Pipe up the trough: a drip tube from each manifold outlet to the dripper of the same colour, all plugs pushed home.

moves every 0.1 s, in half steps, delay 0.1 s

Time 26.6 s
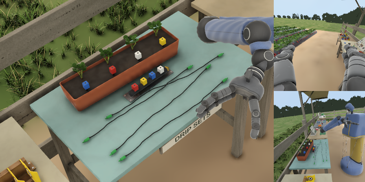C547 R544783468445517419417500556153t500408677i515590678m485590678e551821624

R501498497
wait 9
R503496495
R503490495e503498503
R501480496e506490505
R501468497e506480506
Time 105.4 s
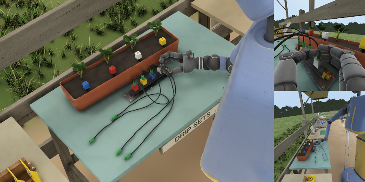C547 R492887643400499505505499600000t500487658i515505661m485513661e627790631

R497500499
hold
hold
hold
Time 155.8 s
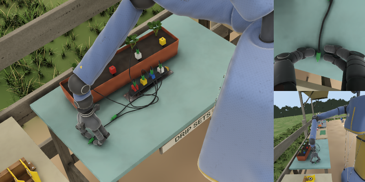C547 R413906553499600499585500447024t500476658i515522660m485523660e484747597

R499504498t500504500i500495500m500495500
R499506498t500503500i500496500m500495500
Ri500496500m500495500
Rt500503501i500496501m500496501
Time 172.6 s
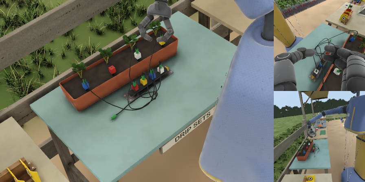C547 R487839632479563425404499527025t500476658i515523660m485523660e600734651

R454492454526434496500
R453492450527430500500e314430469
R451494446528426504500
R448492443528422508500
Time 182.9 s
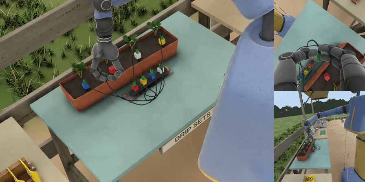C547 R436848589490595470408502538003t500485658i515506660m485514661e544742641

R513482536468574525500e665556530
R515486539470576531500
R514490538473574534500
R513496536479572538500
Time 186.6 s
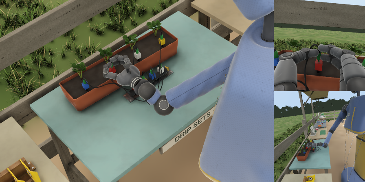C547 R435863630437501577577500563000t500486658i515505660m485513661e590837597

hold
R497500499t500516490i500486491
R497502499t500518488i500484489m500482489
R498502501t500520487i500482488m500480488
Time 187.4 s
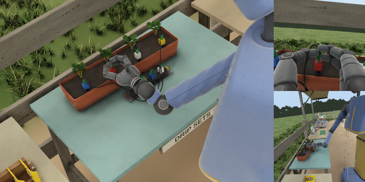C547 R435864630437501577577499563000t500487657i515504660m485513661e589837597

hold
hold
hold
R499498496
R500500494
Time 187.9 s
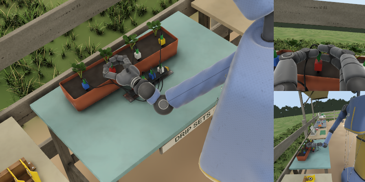C547 R435864631437502577577499563000t500487657i515504660m485513661e589837597

hold
R500502494
R500504494
R501506491
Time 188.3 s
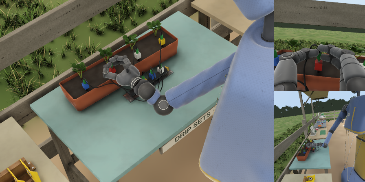C547 R435864630437501577577500563000t500487657i515504660m485514661e589837596

R500508494
R500510494
R500514494
R500516494
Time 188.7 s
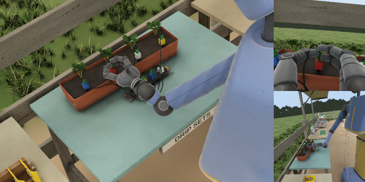C547 R435865630437501577577500563000t500487657i515504660m485514661e589837596

R498518494
R498522494
R498526494
R500530494
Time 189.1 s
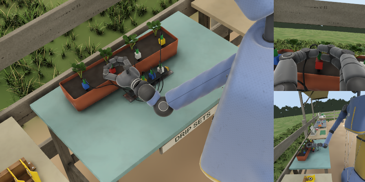C547 R435865630437501577577500563000t500487657i515504660m485514661e589838595

R499500498500500500500
R499498498
Rt500521485m500477486
hold
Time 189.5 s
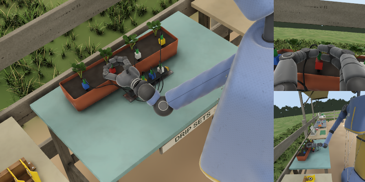C547 R435865630437501577577499563000t500487657i515504660m485514661e589838595

hold
hold
R498502494500500500500
R498506492
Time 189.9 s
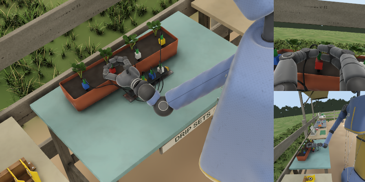C547 R435865630437501577577499563000t500487657i515504660m485514661e589838595

R499510492
R499514492
R499520492
R499524492
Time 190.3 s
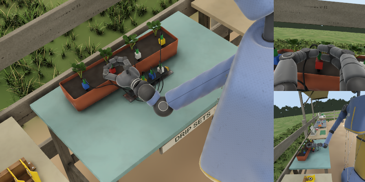C547 R435865630437501577577499563000t500487657i515504660m485514661e589838595

R499526492
R499530492
hold
R498532492
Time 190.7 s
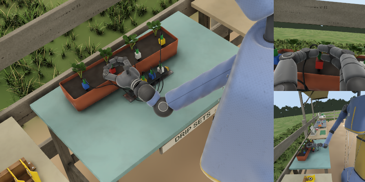C547 R435865629437501578578500563000t500487658i515504660m485514661e589839594

R497532490
R499530490
R501530489
R502530493
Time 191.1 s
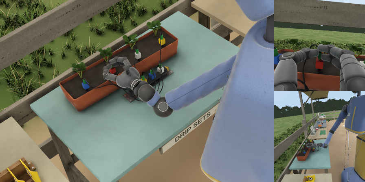C547 R435865629437501578578499563000t500487658i515504660m485515662e589839594

hold
R499530496e497502497
R496530495
R499526496
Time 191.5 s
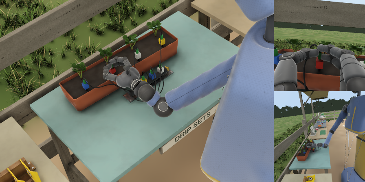C547 R435865629437501577577499563000t500487658i515504660m485515662e589839594

R499520496
R499514496
R499510496
hold
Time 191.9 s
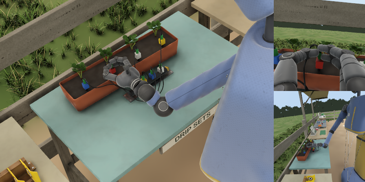C547 R435865629437501577577499563000t500487658i515504660m485515662e589838595

hold
R500512494
R500516494
R498518494
R499522492
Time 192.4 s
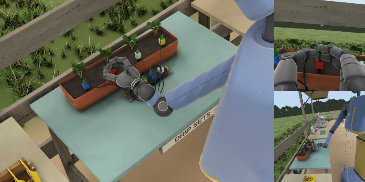C547 R435865629437501577577499563000t500487658i515504660m485515662e589838595

R499524492
R499526492
R499528492
hold
R498528492
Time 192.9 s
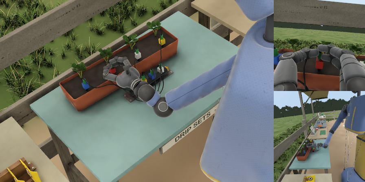C547 R435865629437501578578500563000t500487658i515504660m485515662e589839594

R497528490
R499528490
R501528489
R501528491
R502528493
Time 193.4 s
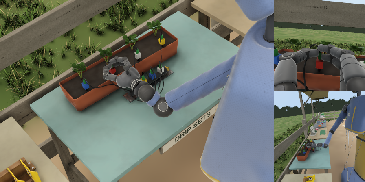C547 R435865629437501578578499563000t500487658i515504660m485515662e589839594

R500528494
R496528495
R498524494e497500499
R499522496
R499520496
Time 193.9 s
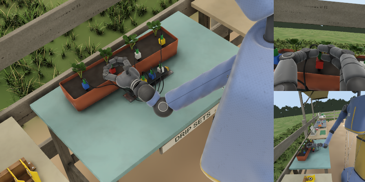C547 R435865629437501577577499563000t500487658i515504660m485515662e589838594

hold
hold
R501518496
R501516496
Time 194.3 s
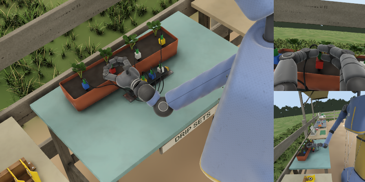C547 R435865629437501577577499563000t500487658i515504660m485515662e589838595

R503518497
hold
R503522497
R503524497
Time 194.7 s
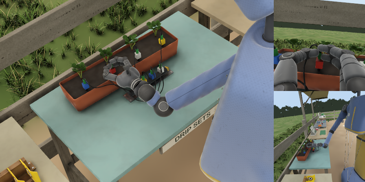C547 R435865629437501577577499563000t500487658i515504660m485515662e589838595

R503528497
R503530497
hold
R503532497
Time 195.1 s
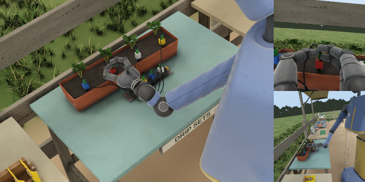C547 R435865629437501577577500563000t500487658i515504660m485515662e589838594

hold
R503530495
R501526496
R501522497
R501518497
R501516497
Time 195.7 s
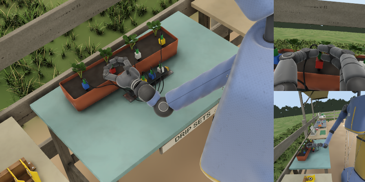C547 R435865629437501577577500563000t500487658i515504660m485515662e589838594

R501514497
hold
hold
R501508496t500519487i500485489m500479488
R500502494t500507494i500498494m500490493
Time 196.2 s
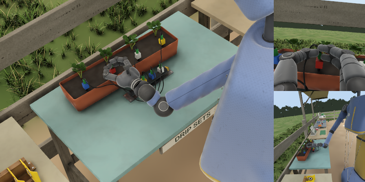C547 R435865629437501577577500563000t500487658i515504660m485515662e589838594

R500500494t500493501i500513499m500503497
R500500494t500488503i500516500m500508499
Rt500487503i500516500m500508499
R501492496t500490501i500509501
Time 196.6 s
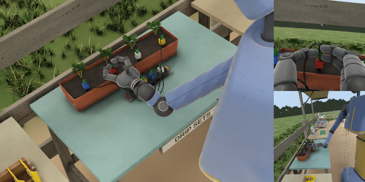C547 R435866629437502577577499563011t500482658i515514659m485517660e590839594

Rt500494499m500502500
R501494497
R502496499501500502500
R501498504t500500501
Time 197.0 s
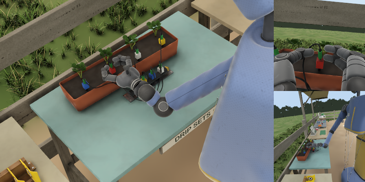C547 R435865629437501577577499563028t500473658i515523660m485523660e590838594

R502498506503500501500t500501500e499494509
R501496504t500502500
Rt500502500
Rt500503500
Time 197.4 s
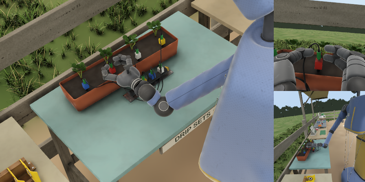C547 R435865630437500577577500563028t500473659i515523660m485523660e590838595

hold
R501498497
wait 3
R502498499
hold
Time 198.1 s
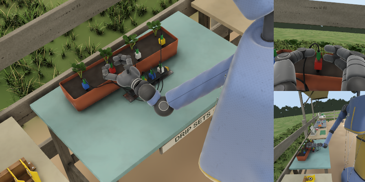C547 R435865630437500577577500563025t500476658i515523660m485523660e590838595

hold
hold
R497496499
R496496501
hold
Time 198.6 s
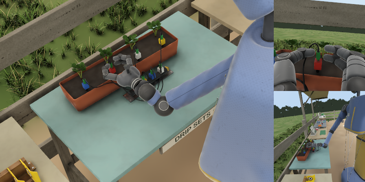C547 R435865631437500577577500563025t500476658i515523660m485523660e590838595

R500498500
hold
hold
Rt500503500i500496500m500496500
Rt500504500i500495500m500495500
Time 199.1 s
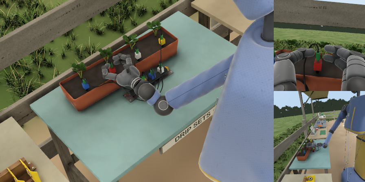C547 R435865631437500577577500563024t500476658i515523660m485523660e590838596

Rt500504500i500495500m500495500
Rt500503500i500495500m500495500
Rt500503500i500495500m500495500
Rt500498500i500495500m500495500
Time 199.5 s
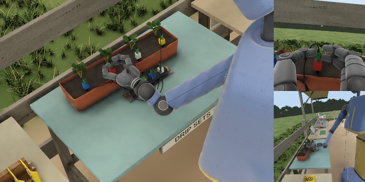C547 R435865631437500577577500563014t500480659i515517660m485517660e590838596

Ri500495500m500495500
Ri500495500m500499500
Ri500495500m500501500
Ri500495500
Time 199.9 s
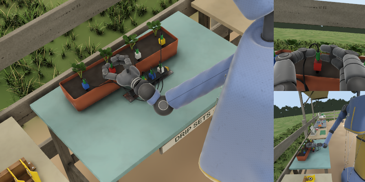C547 R435865631437500577577500563012t500478659i515512660m485513660e590838596

Ri500495500
Ri500495500
Rt500506498i500497498m500496498
Rt500515493i500491494m500489495
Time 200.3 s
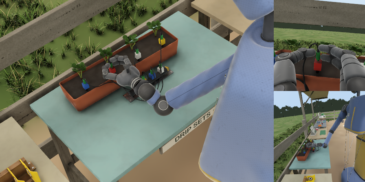C547 R435865631437500577577500563009t500478659i515506661m485514660e590838596

Rt500522487i500485489m500483490
Rt500523486i500483488m500482489
Ri500483489
Rm500481490
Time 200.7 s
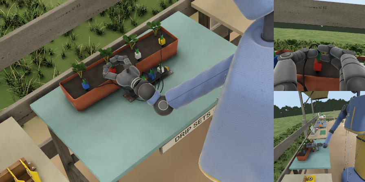C547 R435865631437500577577500563001t500485656i515505659m485512659e590838596

Ri500482489
Rt500520487m500480489
hold
hold
